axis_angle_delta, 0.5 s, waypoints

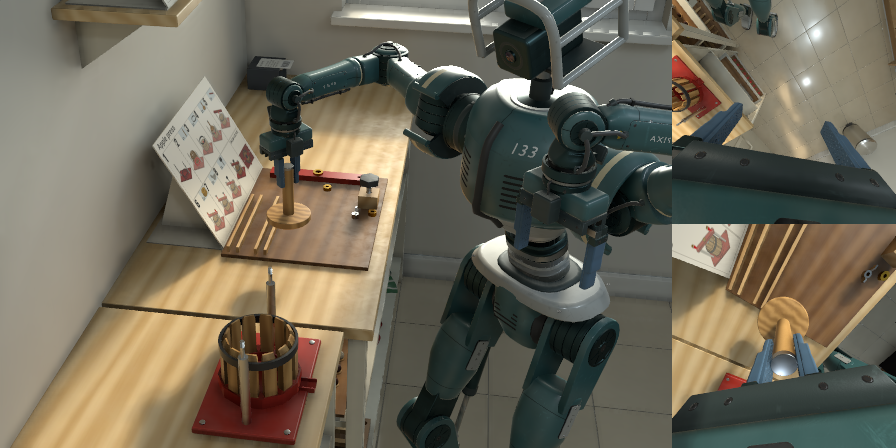R 240 -503 209, -2 0 -100, -100 0 2, 27. L 334 319 479, 0 0 -100, 0 100 0, 110. Base. Camera 1185 964 1158, -51 -69 -52, -81 59 1

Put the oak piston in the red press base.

right position: 14.4 10.4 4.0; rotation: 0.07 -1.00 -0.03 0.6; gripper: 0.0
left position: 0.0 0.0 0.0
base: 0.0 0.0 0.0
